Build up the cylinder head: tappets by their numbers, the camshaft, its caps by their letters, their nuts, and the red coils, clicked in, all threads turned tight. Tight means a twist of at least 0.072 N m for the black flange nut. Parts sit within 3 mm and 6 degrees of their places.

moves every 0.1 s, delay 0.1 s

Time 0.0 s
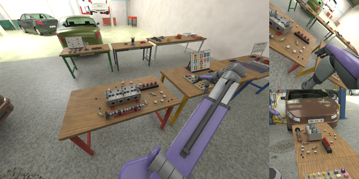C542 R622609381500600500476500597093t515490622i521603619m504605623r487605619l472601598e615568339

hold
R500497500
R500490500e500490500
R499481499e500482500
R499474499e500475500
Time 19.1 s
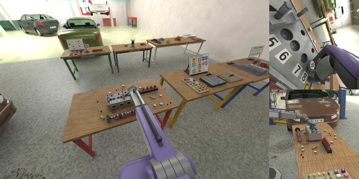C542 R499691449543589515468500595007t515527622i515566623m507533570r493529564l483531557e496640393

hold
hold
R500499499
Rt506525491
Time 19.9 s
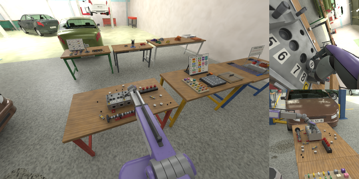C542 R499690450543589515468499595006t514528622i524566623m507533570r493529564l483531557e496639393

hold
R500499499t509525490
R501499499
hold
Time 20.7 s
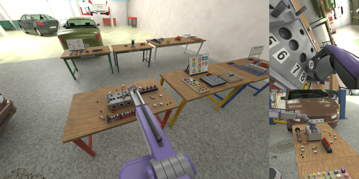C542 R499690450543589515468499595007t519526622i523565623m507533570r493529564l483531557e497640393

R498501498500501500500t499500500i501500500r500499500l501500500
R499498498499499500500t500499500i501501500r499500500l499500500
R500485498i501500500r500500499l499500500
R501471499t501499500i501500500r500501500l500500501
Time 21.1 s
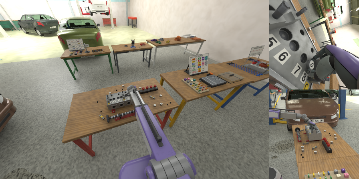C542 R499690450543589515469499595010t517525623i522568623m507533570r493528565l483531557e496640392

R505458498t500498499i500502500m500500502r500500501l501500502
R511455497499500501500t499496499i497506500m500501508r500500503l501499505
R523462494498500503500t498493500i496509500m499501511r499501510l500499507
R535475492498500505500t498491500i496511500m499502511l500501509
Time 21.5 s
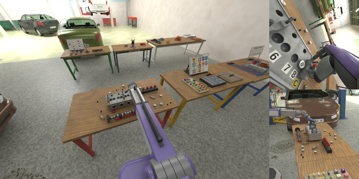C542 R501674449542590515468500595015t517522622i521571623m507533575r493529567l483530559e501624391

R546492489498500507500t498493500i496508499m499503508l500501506
R553505487498500508500m500502506r499502504l500501504
R554515487497500508500i497502500r500501503
R553519487497500508500m500501502l500501502
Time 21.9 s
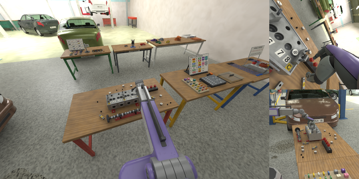C542 R519672444533594512468499595028t515514622i516580623m506536585r491531576l482531567e521624388

R552522488497500508500l500501502
R551524488498500507500l500501503
R550526488498500507500
R550526488497501507500l500501502
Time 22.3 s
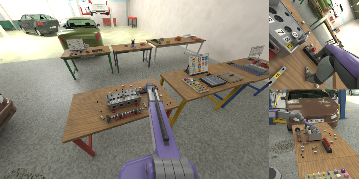C542 R539682439522597508468499595029t515514622i515581623m506536586r492531578l482532569e542631384

R549526488497501507500
R549526488497500507500
R549526488498500507500
R549526488498500507500
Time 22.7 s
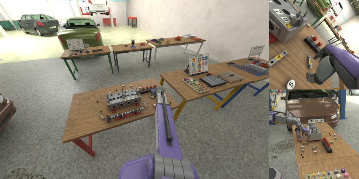C542 R558693435512599505468499595029t515514622i515581623m506536586r492531578l482532570e562640382

R548527488497500507500
R546527489497500507500
R538524490498500505500
R528519493499500504500
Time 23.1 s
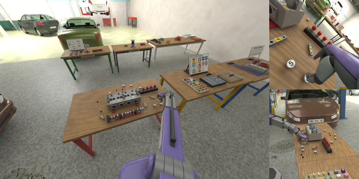C542 R574703430503600502468499595029t515514622i515581623m506537586r492531578l482532570e577647381

R515510496499500502500
R506504498
hold
hold
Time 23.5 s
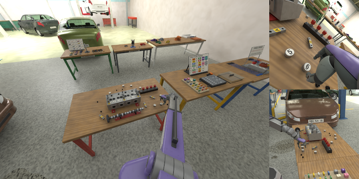C542 R582708429499600501468499595029t515514622i515581623m506537586r492531578l482532570e585652381

hold
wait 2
R499499500
hold
hold
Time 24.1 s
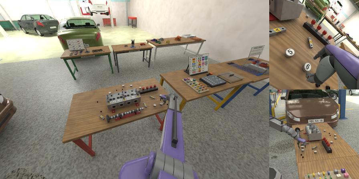C542 R582708429499600500468499595029t515514622i515581623m506537586r492531578l482532570e585652381

hold
R499508499t500503500
R499516498500500499500t500506500i500497500
R499519498t500509500i500493500
R500515499t500509500i500492500
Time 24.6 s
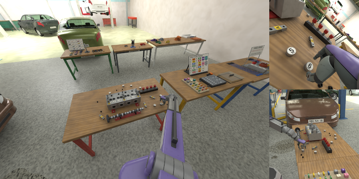C542 R581713428500600500468500595023t515519622i515578623m506537586r492531578l482532570e584656381

R500509500i500492500
Rt500504500i500493500
R500500499t500505500i500492499
Rt500502500i501493499
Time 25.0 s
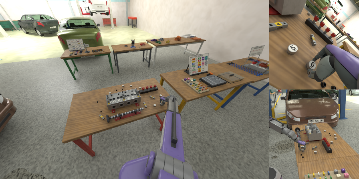C542 R581716428500600500468500595012t515526622i515569623m506537586r492531578l482532570e584658381

Rt500499500i500498500
Rt501511496i502487498m500499498r500500498l500500499
Rt502524491i503475494m500498496r500499496l501499496
Rt504533486i506467488m500498496
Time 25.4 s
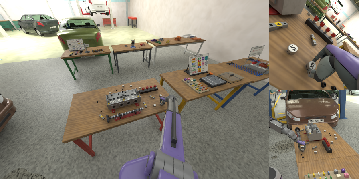C542 R581716428500600500468500595010t515526622i515567623m506536586r492531578l482532570e584658381

Rm500498496r500499496l502499496
R499491500t504534486i506467488m500498496r500499496l502500496
R498477500m501499496r500499496l501500496
R493463500t504534485m501499496r500499496l501499496
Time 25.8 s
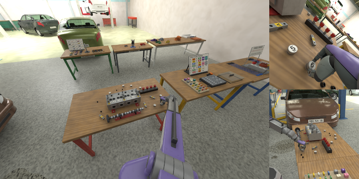C542 R581712428500600500468500595007t516527622i515566623m506534580r492530572l484531563e584655381

R487453501t503533485m500499496r500499496l500499496
R478451502t503531486i506467488m500499496r500499496l500500496
R469452504t503529487i506468489m500499496r500499496
R463459505t503528488i505469490m500499496r500499496l500500498
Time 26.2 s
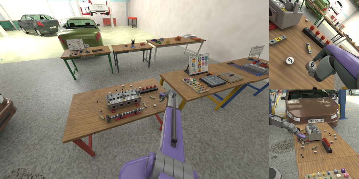C542 R575696429501600500468500595007t515528622i515566623m507533576r492528568l483531559e580643380

R457463506i505470490m500499496r500500496
R453468506t503527489l501500499
R451473506t503526490i503472491m500500497
R450477506t503525490m500501498r500501498
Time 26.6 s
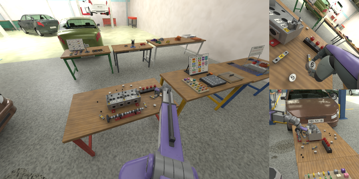C542 R555681432501600500468500595006t515527622i518566623m507532571r492528565l483531557e561628382

R448480506500500501500t504525490
R447481506r499501498
R446482507t504526489
R446483507
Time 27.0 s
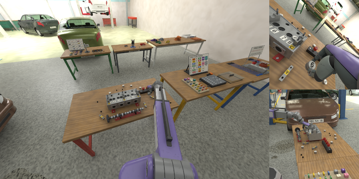C542 R534673435500600500468500595007t515527622i517566623m507533570r492529564l483531556e544622385

R446484507
R447484507t504528488i503471490r500500498l500500501
R446485507t504529488i503470490
R446488506i503469489
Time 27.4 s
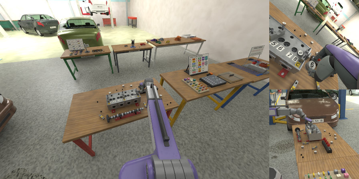C542 R515668438501600500468500595007t515527622i519566623m507533570r492529564l483531556e530618387

R446491506t505532486i502467487
R446498507t506532486
R447506507i505467488
R452518506
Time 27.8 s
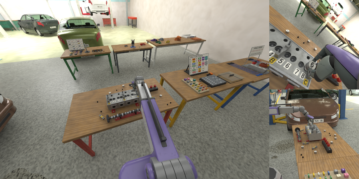C542 R493666441501600500468500595007t517527622i515566623m507533570r492529564l483531556e512616390

R461530504t503533485
R474536503
R487534501
R496524500
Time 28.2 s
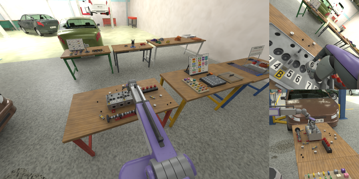C542 R478680443500600500468500595007t518527622i515566623m507533570r492529564l483531557e497628393

R500511499
R501501499
Rt501532486i506466488
hold
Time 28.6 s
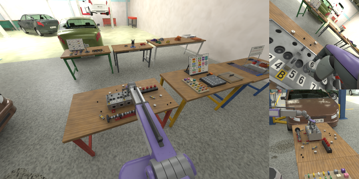C542 R478683443500600500468500595007t518527622i515566623m507533570r492529564l483531556e497630393

hold
Rt501529488i505469490
R502498499t501526489i504472491
Rt501525491i504475493
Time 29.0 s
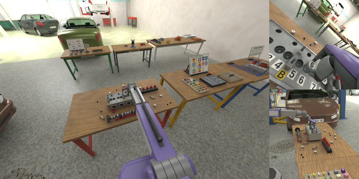C542 R478683443500600500468500595007t516527622i521565623m507533570r492529564l483531557e497630393

Rt502523492i498477493
Rt508520493i491479493
Rt511518494i496483495
Rt508518494i501485496
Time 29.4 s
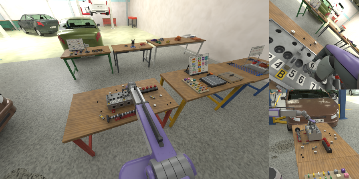C542 R478683443500600500468500595008t517526622i515565623m507533570r492529564l483531557e497630393

R501499499t503525491i503479494
R501501499t501532487i505470490
R501503498t501533486i506468489
R501508498t501532486i506467488
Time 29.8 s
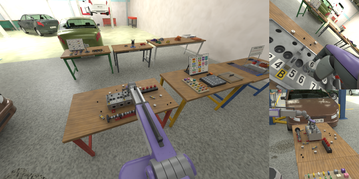C542 R478684443500600500468500595007t519528622i515567623m507533570r492529564l483531556e497631393

R501513499i506466488
R501515499
R501513499t500530487i506467489
R500509499t499529488i505470490
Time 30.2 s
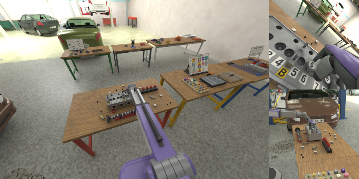C542 R479688443500600501468499595007t518527622i515566623m507533570r492529564l483531557e497635393

R499508499499500500500t500527489i505471491
Rt501526489i505472491
Rt502526490i504473492
hold
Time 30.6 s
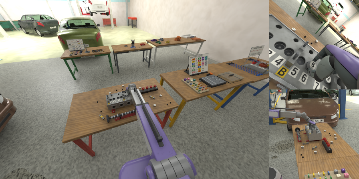C542 R479689443500600500468500595007t516527622i515566623m507533570r492529564l483531557e497636394

R499501499t503529488i505469490
R498492499t503530487
R499486499i505469489
R500482499t503529488i503469489
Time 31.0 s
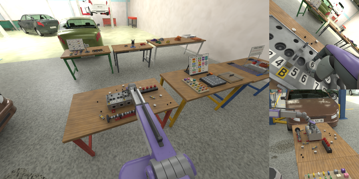C542 R478687443500600500468500595007t515527622i518566623m507533570r492529564l483531557e498634393

R501485499t504528489i502470490
hold
Rt505528489i503471490
Rt505526490i504473492
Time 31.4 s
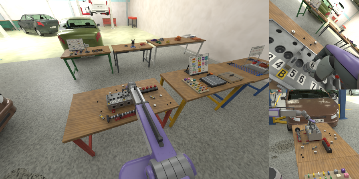C542 R478683442500600500468500595007t515527622i516566623m507533570r492529564l483531557e497630393

Rt504525490i504474492
Rt504525491i502475492
R501500499501500497500t504524491
R500501499502500493500
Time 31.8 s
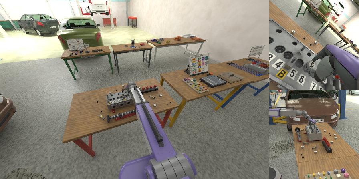C542 R478683443501600500468500595007t516527622i517566623m507533570r492529564l483531557e497630393

R500502499502500493500t504530487i503469489
R500503499501500495500t504532486i504467488
R501507500t504533486
R501512500i503466487
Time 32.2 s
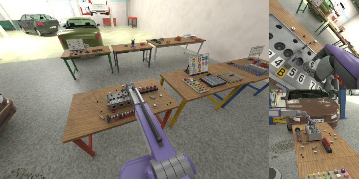C542 R478685443509600502468501595007t517527622i517566623m507533570r492529564l483531557e494632392

R501515499t504533485
R501513499
R500508499t504532486i505467488
hold
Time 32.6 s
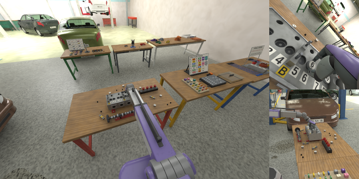C542 R478690443509600502468501595007t517527622i516566623m507533570r492529564l483531557e494636392

hold
hold
R501499499500502500500t502517495i503483496r500500499
R501499499501503500500t499500500i501500500r500500501l500500501
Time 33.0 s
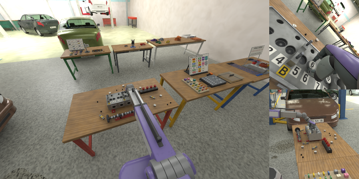C542 R478691443509600502469501595007t517527622i515566623m507533570r492529564l483531557e493636392

R501499499501501500500t500499500i500501500r499500500l500500499
R501496499500498500500r500500499l500500499
R502484500t500499500i499500500r500500499l501500500
R504469499l500500501
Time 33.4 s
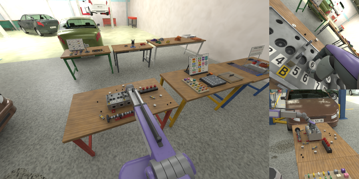C542 R479689443509600502469501595011t517525622i515569623m507533570r492529564l482531556e494635392

R512459497500500501500t500495499i500504500m500500501r500500501
R522456494t499493500i500508500m500502505r500501507l500500506
R535463491500500502500t499491500i500511500m500501510r500501505l500501509
R546473488499500502500t499492500i500509500m499502512l500500506
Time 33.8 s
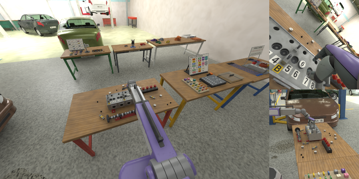C542 R484674441508600502469501595018t516520622i515574623m507534573r492529568l482531559e498625391

R554486487499500503500t499495500m499501507r499501507l500500506
R556495487499500503500m500502505r499501507l500500505
R557503486499500503500m500501503r499502507
R556507486499500502500m500501503r500501503
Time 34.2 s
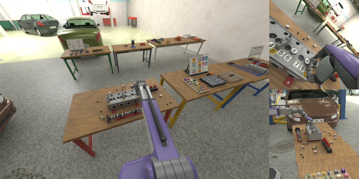C542 R508670436503600501468500595029t515514622i515581623m507535583r491531576l482531567e521619385

R556510487499500502500m500501503l500501502
R555511487499500502500l500502503
R554514487499500502500m500501502
R554517486499500502500
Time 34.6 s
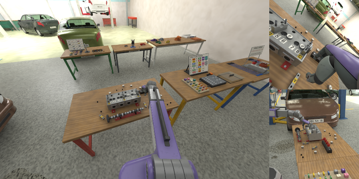C542 R529675430500600500468500595029t515514622i515581623m507536586r492531578l482532570e540623380

R553522487499500502500
R551525488500500502500
R546531489500500502500
R541536490499500502500
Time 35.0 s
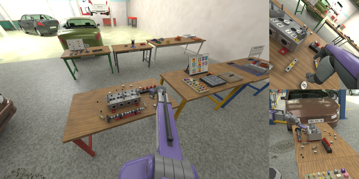C542 R547683426497600499468500595030t515514622i515581623m506537587r492531578l482533570e554629377

R534542492
R527546493
R516542495500501500500
R507533497
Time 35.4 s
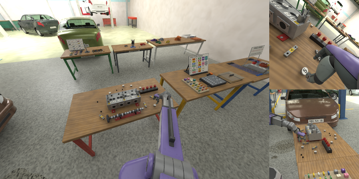C542 R560703423495600498468500595030t515514622i515581623m506537587r492531578l482533570e568647375

R502519499
hold
hold
hold
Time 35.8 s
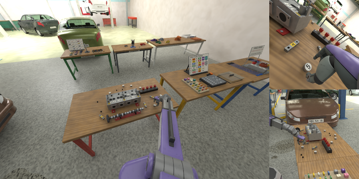C542 R561708423495600498469500595030t515514622i515581623m506537587r492531578l482533570e568651375

hold
hold
R499499500
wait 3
R500509500500499500500t500503500i500498500
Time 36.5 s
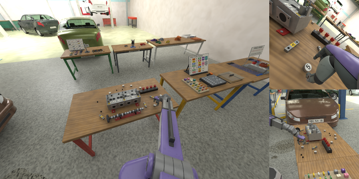C542 R560708423495600498469500595030t515514622i515581623m506537587r492531578l482533570e568651375

R500518500t500507500i500494500
R500521500t500510500i500491500
R500517499t500509500i500489500
R500509499t500506500i500490500
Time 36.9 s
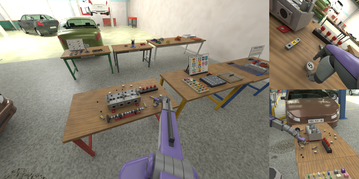C542 R560713423495600498468500595021t515519622i515576623m506537587r492531578l482533570e568656375

R500503499t500504500
Ri500495500
R500500500t500504499i500493499
Rt502517494i503481495m500498496r500499497l501499497
Rt503529488i505470490r500499496
